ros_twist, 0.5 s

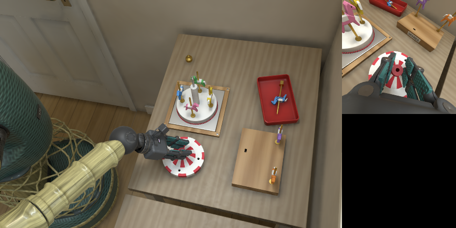R 748 -280 79, 69 7 -72, 9 -100 -1, 27. Camera 817 -785 1177, -7 51 -86, 98 -11 -15

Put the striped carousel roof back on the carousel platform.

twist: {linear: {x: 0.013, y: 0.035, z: 0.165}, angular: {x: 0.00, y: 0.00, z: 0.00}}
gripper: {position: 0.000}
